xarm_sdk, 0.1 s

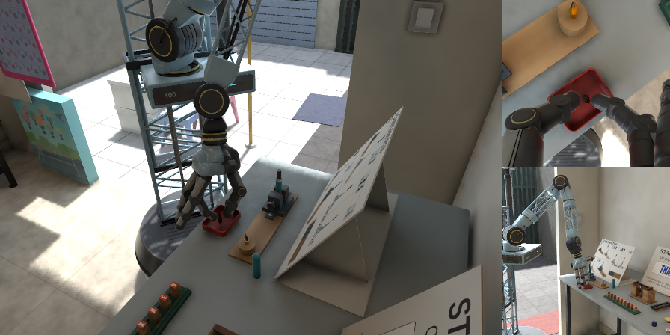R 583 -29 42, 32 -10 -94, 5 -99 12, 14, tips 0 -20 175, 30 109 170, 0 17 177, -30 95 176. Camera 1247 -182 638, -77 28 -57, 36 93 -2
arm.set_servo_cartesian([583.0, -28.5, 42.3, 172.6, -18.4, 5.3])
arm.set_gripper_position(80)
arm.move_thumb(0.0, -20.1, 175.4)
arm.move_index(30.3, 108.6, 169.9)
arm.move_middle(0.0, 17.5, 177.0)
arm.move_ring(-30.3, 95.4, 176.3)

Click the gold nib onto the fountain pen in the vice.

arm.set_servo_cartesian([586.7, -25.9, 68.2, 172.7, -19.3, 0.3])
arm.set_gripper_position(88)
arm.move_thumb(0.0, -21.1, 175.4)
arm.move_index(30.3, 120.6, 160.9)
arm.move_middle(0.0, 18.5, 178.0)
arm.move_ring(-30.3, 117.4, 162.3)
